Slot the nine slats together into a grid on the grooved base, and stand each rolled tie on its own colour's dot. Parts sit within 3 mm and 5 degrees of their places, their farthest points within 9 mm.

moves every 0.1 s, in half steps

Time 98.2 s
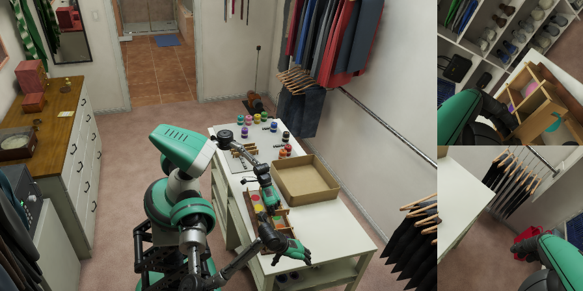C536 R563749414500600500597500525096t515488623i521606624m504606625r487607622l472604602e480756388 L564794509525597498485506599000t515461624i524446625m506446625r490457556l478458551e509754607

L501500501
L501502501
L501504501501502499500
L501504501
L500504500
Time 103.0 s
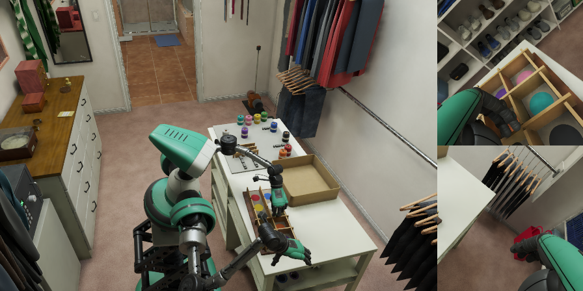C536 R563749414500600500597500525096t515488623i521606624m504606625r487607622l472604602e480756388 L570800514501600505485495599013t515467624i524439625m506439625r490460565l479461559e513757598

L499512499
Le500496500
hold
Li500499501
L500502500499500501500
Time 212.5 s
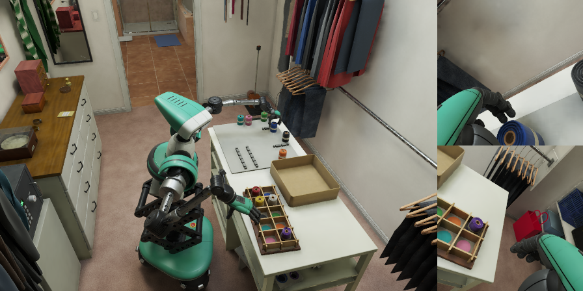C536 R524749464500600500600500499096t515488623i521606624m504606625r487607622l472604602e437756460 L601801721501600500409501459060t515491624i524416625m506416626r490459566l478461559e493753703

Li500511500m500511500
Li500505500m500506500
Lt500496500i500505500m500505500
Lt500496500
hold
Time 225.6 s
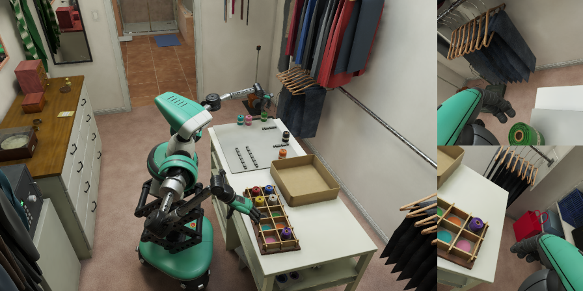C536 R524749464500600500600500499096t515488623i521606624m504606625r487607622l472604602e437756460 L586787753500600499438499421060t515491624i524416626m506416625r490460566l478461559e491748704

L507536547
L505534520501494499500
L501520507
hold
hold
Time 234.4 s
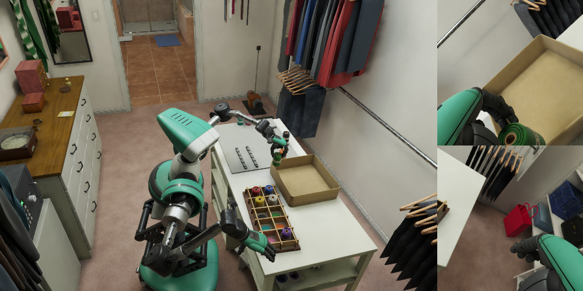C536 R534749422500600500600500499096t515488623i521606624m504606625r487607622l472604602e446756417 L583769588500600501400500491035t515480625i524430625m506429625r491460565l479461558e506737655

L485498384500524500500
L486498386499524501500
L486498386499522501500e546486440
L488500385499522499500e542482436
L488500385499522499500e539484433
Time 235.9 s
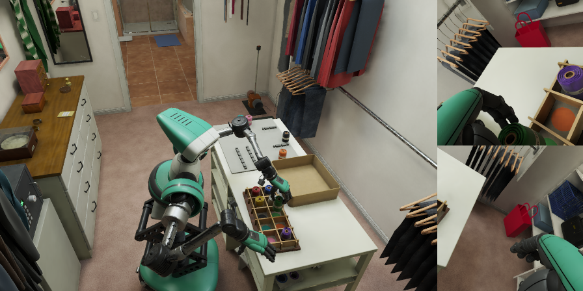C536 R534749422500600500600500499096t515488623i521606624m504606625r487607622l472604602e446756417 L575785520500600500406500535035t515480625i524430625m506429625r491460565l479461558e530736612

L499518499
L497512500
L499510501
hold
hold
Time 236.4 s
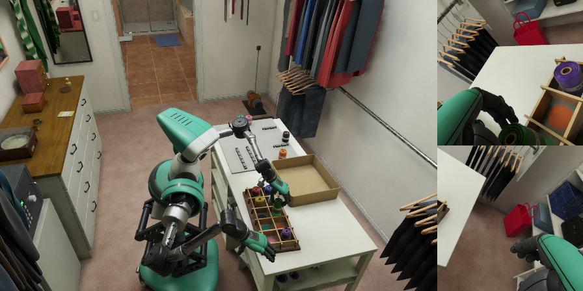C536 R534749422500600500600500499096t515488623i521606624m504606625r487607622l472604602e446756417 L575787520500600500407500536035t515480625i524430625m506429625r491460565l479461558e531738612

hold
hold
hold
hold
L500500500
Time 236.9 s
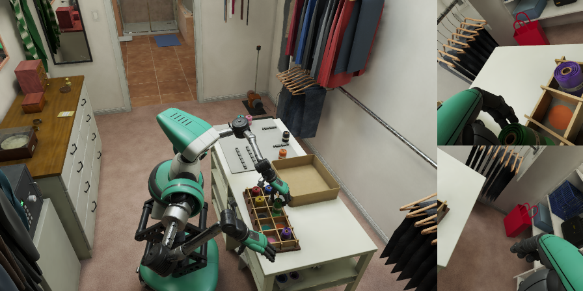C536 R534749422500600500600500499096t515488623i521606624m504606625r487607622l472604602e446756417 L575787520500600500407500536035t515480625i524430625m506429625r491460565l479461558e531738612

hold
hold
L499506499503500497500
L499514499507500496500
L499524499
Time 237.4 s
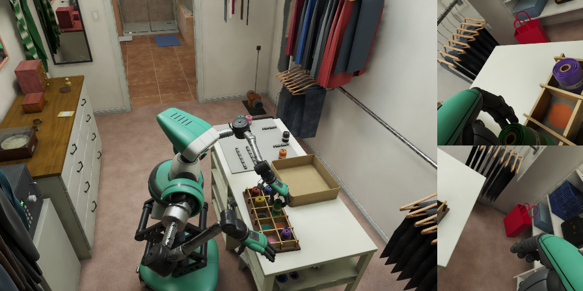C536 R534749422500600500600500499096t515488623i521606624m504606625r487607622l472604602e446756417 L575790520502600503407501536035t515480625i524430625m506429625r491460565l479461558e531738611

L499528499503500497500
L500534500
L499534501
L499530501e503510497
L500524500e501504499
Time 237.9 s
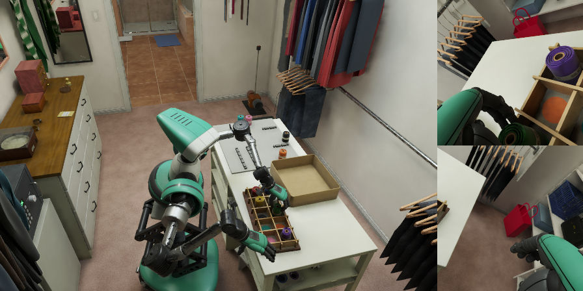C536 R534749422500600500600500499096t515488623i521606624m504606625r487607622l472604602e446756417 L575798520503600504407501536035t515480625i524430625m506429625r491460565l479461558e532741611

L500516500
L500510500
hold
hold
hold
Lt500500499i500499500m500500501
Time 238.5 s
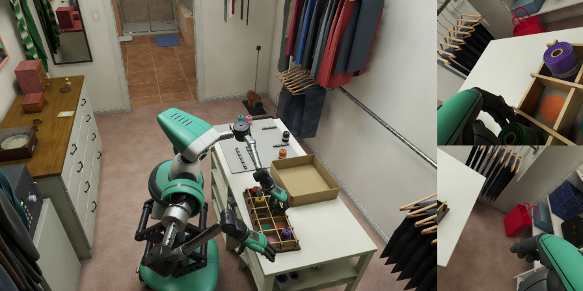C536 R534749422500600500600500499096t515488623i521606624m504606625r487607622l472604602e446756417 L575800520503600504407501536035t515480625i524430625m506429625r491460565l479461558e532742610

Lt500504500i500494501m500494501r500500501l500500501
Lt500509500i500488500m500489500
Lt500510500i500488500m500488500
hold
hold
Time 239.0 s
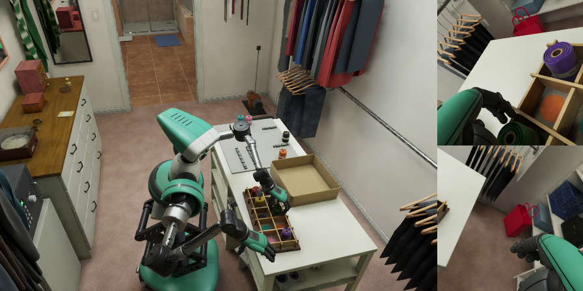C536 R534749422500600500600500499096t515488623i521606624m504606625r487607622l472604602e446756417 L575800520503600504407501536059t515490624i524416625m506416626r491460566l479461559e532742610

hold
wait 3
L500480500
L498458504
L499438525500494500500
L496430552500488500500
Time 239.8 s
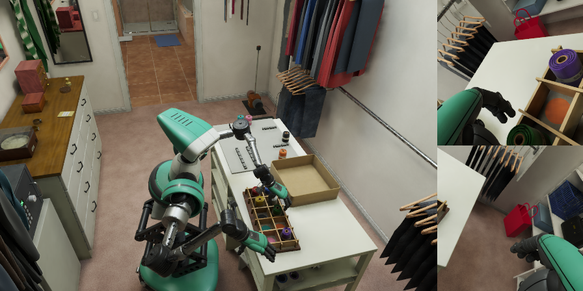C536 R534749421500600500600500499096t515488623i521606624m504606625r487607622l472604602e446756417 L575793521503600504406501534060t515491624i524416625m506416626r491460566l479461559e531739612

L494440583500482500500e477468564
L490458606499480501500e469476582
L489476617500478503500e464488591
L491484618501478501500e458496588
L489496620501476501500e456506585
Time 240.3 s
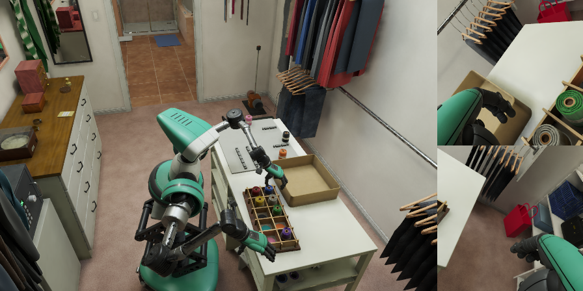C536 R533749422500600500600500499096t515488623i521606624m504606625r487607622l472604602e446756417 L573783547502600503402501517060t515491624i524416625m506416626r491460566l479461559e523734633

L492496620500474500500e449506584
L490498621500472500500
L490500621501472501500
L489500620500472503500
L491500618500470503500e436518563
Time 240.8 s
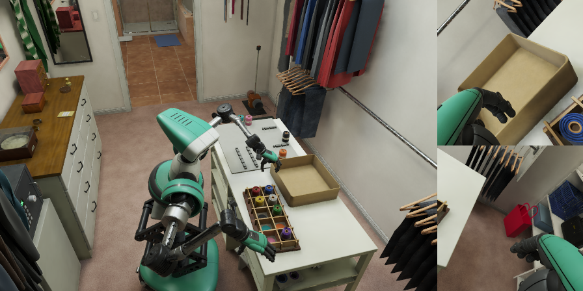C536 R534749422500600500600500499096t515488623i521606624m504606625r487607622l472604602e446756417 L570782578501600503400501493060t515491624i524416625m506416626r491460566l479461559e508738653

L492500620501470501500e433518557
L491500618500470500500e432520550
L489502620500470500500
L491498618500468500500
L491500618501468501500
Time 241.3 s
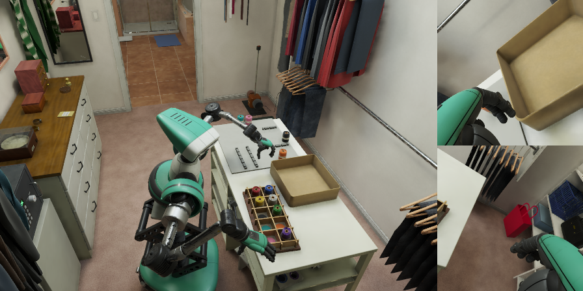C536 R533749422500600500600500499096t515488623i521606624m504606625r487607622l472604602e446756417 L568782609500600502406500466060t515491624i524416625m506416626r491460566l479461559e490744666

L491500618501468501500
L492500620500468500500
L491500618500468500500
L491500618501468499500
L491500618500468500500
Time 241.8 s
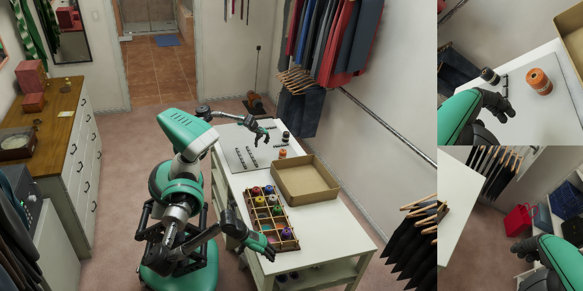C536 R533749422500600500600500499096t515488623i521606624m504606625r487607622l472604602e446756417 L565782640499600501419500441060t515491624i524416625m506416626r491460566l479461559e475752672

L491500618500468500500
L491500618500468500500
L491500618501468499500
L491498618501470499500
L491498618501470499500
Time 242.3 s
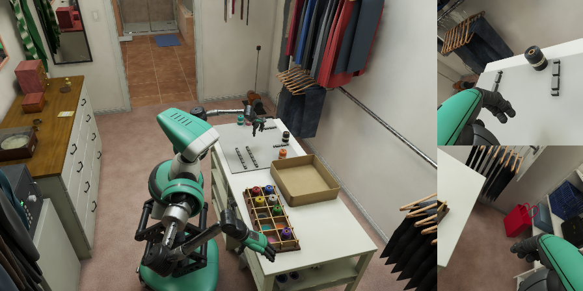C536 R534749422500600500600500499096t515488623i521606624m504606625r487607622l472604602e446756417 L563782671500600500439500421060t515491624i524416625m506416626r491460566l479461559e467755673

L491500618500470500500
L491500618500472500500
L491500618501472499500
L491498618501472499500
L492500617501474499500
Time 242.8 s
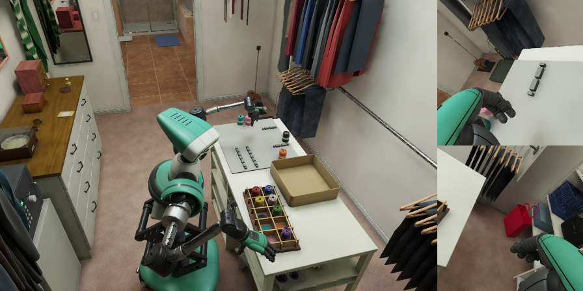C536 R534749422500600500600500499096t515488623i521606624m504606625r487607622l472604602e446756417 L560782702500600499461499408060t515491624i524416625m506416626r491460566l479461559e467755673

L492502617503476500500
L492504617501476499500
L492510617501476499500
L492516614501478499500
L494524602503482500500e552484489
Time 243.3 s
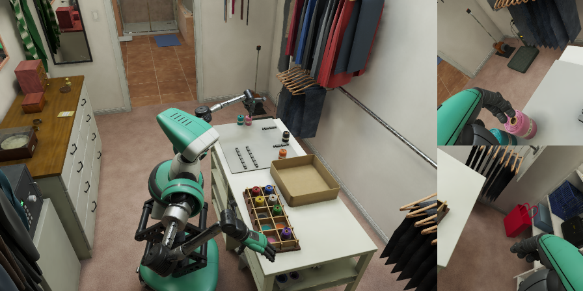C536 R533749422500600500600500499096t515488623i521606624m504606625r487607622l472604602e446756417 L557785732500600498482499402060t515491624i524416625m506416626r491460566l479461559e477753672

L495532585503486500500e550480487
L497532554503490497500
L499530525503494497500
L504520507
hold
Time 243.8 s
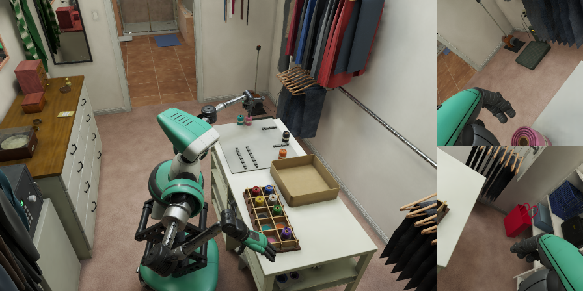C536 R534749422500600500600500499096t515488623i521606624m504606625r487607622l472604602e446756417 L557793745501600499490500401060t515491624i524416625m506416626r491460566l479461559e484751669

L501500499
hold
hold
L500506500
L500514500
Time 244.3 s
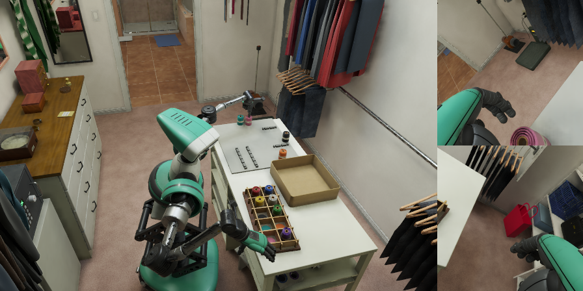C536 R534749422500600500600500499096t515488623i521606624m504606625r487607622l472604602e446756417 L557793745501600500489500401060t515491624i524416625m506416626r491460566l479461559e484751670

L500522500
L500526500
L500528500
L500526500
L500520500
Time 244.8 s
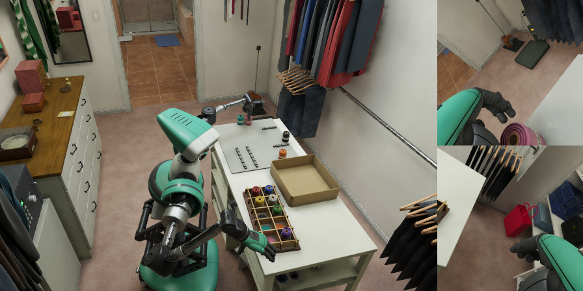C536 R534749422500600500600500499096t515488623i521606624m504606625r487607622l472604602e446756417 L557800745501600500489500401060t515491624i524416625m506416626r491460566l479461559e484753670

L500512500
hold
hold
hold
Lt500494500i500506500m500506500
Li500511500m500511500
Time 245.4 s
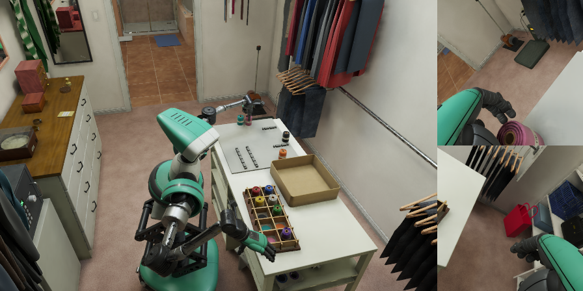C536 R534749422500600500600500499096t515488623i521606624m504606625r487607622l472604602e446756417 L557801745501600500489500401054t515488624i524419626m506419626r491460566l479461559e484753670

Lt500494500i500506500m500506500
Lt500496500i500505500m500505500
Lt500496500
Lt500496500
Lt499500500
Lt500496500i499503500m500504499r500500499l500500499
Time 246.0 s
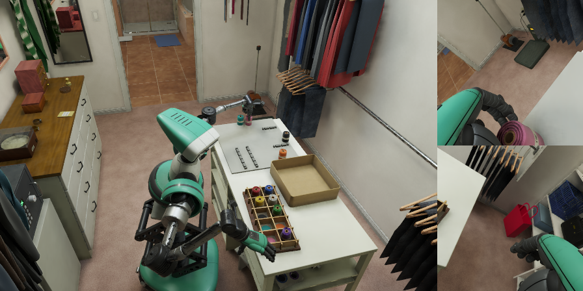C536 R534749422500600500600500499096t515488623i521606624m504606625r487607622l472604602e446756417 L557801745501600500489500401041t515482624i524426626m506426626r491460566l479461559e484753670

Lr500500497l500500498
L500498500i500503499m500504499l501500497
L500486500t500496499i500503499r499500497
L499470499t500498500i500502500l500499498
L501448489501504501500l500499499
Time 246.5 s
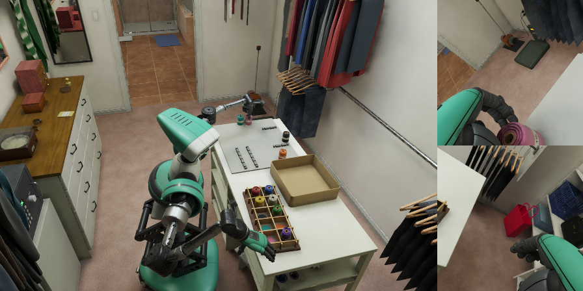C536 R534749422500600500600500499096t515488623i521606624m504606625r487607622l472604602e446756417 L557799745501600500489500401035t515479624i524430625m506429625r490460562l479461556e484753670

L500426470501510501500r500500501
L502420439499516501500m500502500l500500501
L501430400499522501500l500501502
L501450373500528500500i500502500r500500501
L502470358500530500500m500502500r500500501
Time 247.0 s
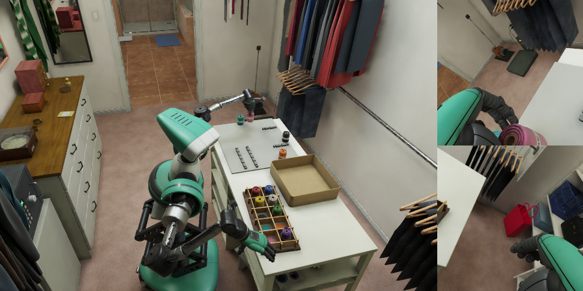C536 R534749422500600500600500499096t515488623i521606624m504606625r487607622l472604602e446756417 L557782726501600501474501403035t515480625i523430625m506430625r490460563l478461557e472753673

L502486356499532501500r500500501
L504494351496534501500r500500501
L504500351496536501500t500498500l501500501
L502500353497536503500e483512499
L502500353499538501500i500501500e493510498
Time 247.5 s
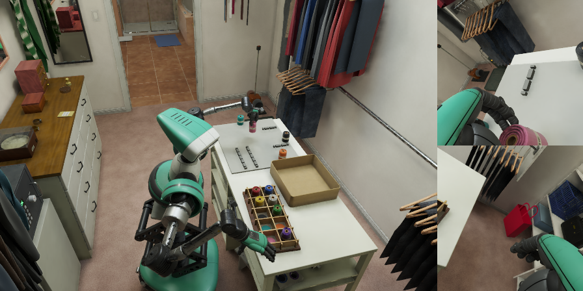C536 R533749422500600500600500499096t515488623i521606624m504606625r487607622l472604602e446756417 L558779689501600501447501415033t515480625i524431626m506431625r490460564l479461558e462757674

L503502350497540503500m500502500e500504497
L504500351496540501500i500502500e507494499
L502502353496540501500t500498500e517490498
L501502351497542500500
L503502350499544501500t500497499m500502499
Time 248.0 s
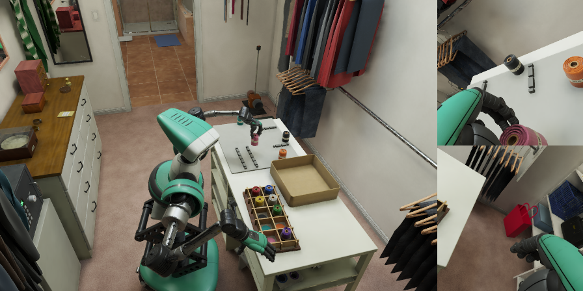C536 R533749422500600500600500499096t515488623i521606624m504606625r487607622l472604602e446756417 L558779651501600501421501439032t515479625i524432626m506432626r490460564l479461558e465756673

L504500351499544501500
L504502351499544501500i500502500e557470492
Re494492503 L502502383499534501500e547470490
L499500439496518501500
hold
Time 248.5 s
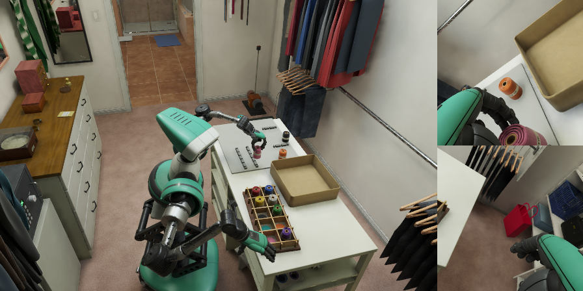C536 R534749421500600500600500499096t515488623i521606624m504606625r487607622l472604602e445755417 L559779621500600501406500466030t515478624i524433626m507433625r490460564l479461558e476750672

hold
L501500501
L501500499500500500500t500498500
hold
hold
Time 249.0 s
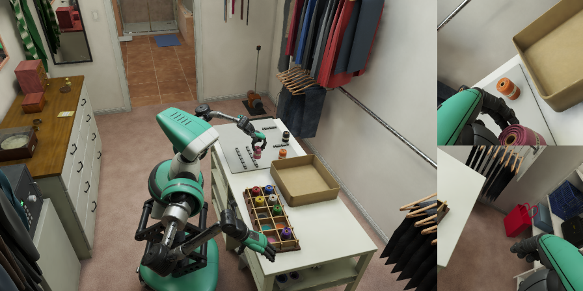C536 R534749422500600500600500499096t515488623i521606624m504606625r487607622l472604602e445755417 L559780620500600500406500466030t515478624i524434626m507433625r490460564l479461558e476750672

hold
L500498443500518500500
Re501500501 L501498384500534500500e562466479
L501498351500542500500m500501500e580452466
L504498351500542500500
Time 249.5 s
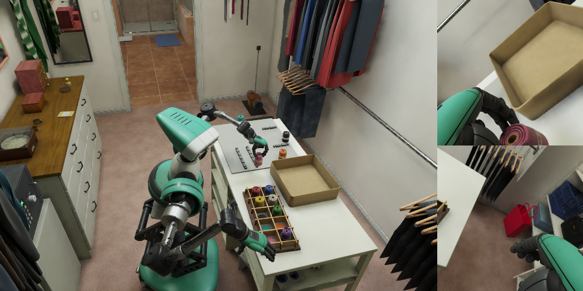C536 R533749422500600500600500499096t515488623i521606624m504606625r487607622l472604602e446755417 L560779602500600500401500485030t515478624i524434626m506433625r490460564l479461558e486744668

L504500354500544500500
L502498356499544499500
L501498354499542499500e585464430
L502498353497542500500e581466419
L502498353497540500500e577474412
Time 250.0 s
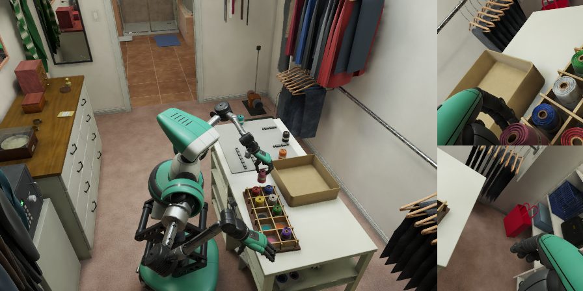C536 R533749422500600500600500499096t515488623i521606624m504606625r487607622l472604602e446756417 L560780564500600501403500522030t515478624i524434626m507433625r490460564l479461558e509735651

L502498353497540500500e572480406
L502498353499538499500
L501498354499538499500
L501502354497536500500e550500391
L505500353497534500500e542502385
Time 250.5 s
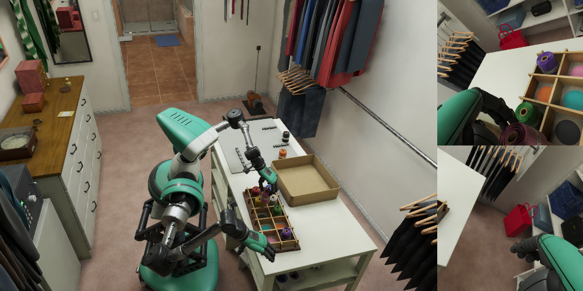C536 R533749422500600500600500499096t515488623i521606624m504606625r487607622l472604602e446756417 L561780527500600501416499554030t515478624i524434626m507433625r490460564l479461558e526732624

L505500353499532499500e532506377
L502500356499530499500e524516377
L502506367496526498500e514518383
L504510384496522498500e504520397
L503512411497516497500
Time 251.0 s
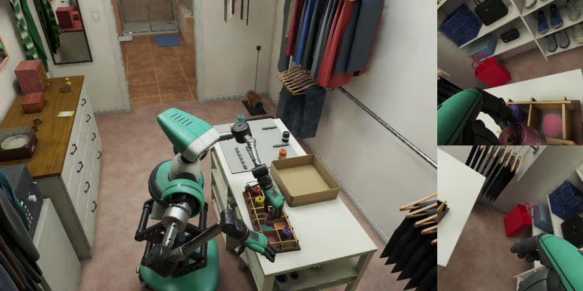C536 R534749421500600500600500499096t515488623i521606624m504606625r487607622l472604602e446756417 L562781492500600501431499573030t515478624i524434626m507433625r490460564l479461558e531735594

L502512434499512499500
L501516456499508499500
L502516472497506500500
L502516487
L500516494
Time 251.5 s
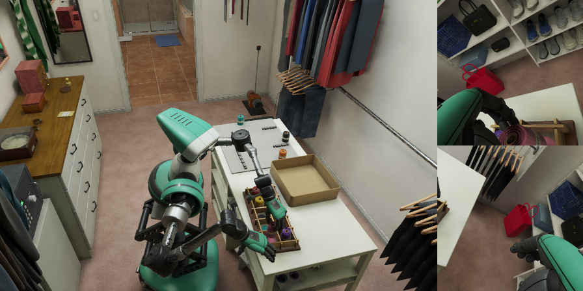C536 R534749421500600500600500499096t515488623i521606624m504606625r487607622l472604602e446756417 L562785481500600500437500578030t515478624i524434626m507433625r490460564l479461558e530739584

L501512499
L500508500
hold
hold
hold
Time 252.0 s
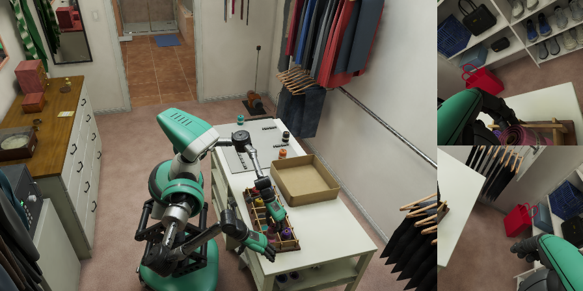C536 R534749422500600500600500499096t515488623i521606624m504606625r487607622l472604602e446756417 L562787480500600500437500578030t515478624i524434626m507433625r490460564l479461558e530740584

hold
L500500500
hold
hold
hold
